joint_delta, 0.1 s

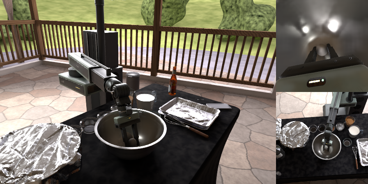R joints -73 162 0 -66 0, 280 753 29, 11 39 -91, 95 -30 -1, 42. Torso joints 503. Camera 805 1202 587, -72 -58 -39, -64 77 3

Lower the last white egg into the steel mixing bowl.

R500500500500500495 T501
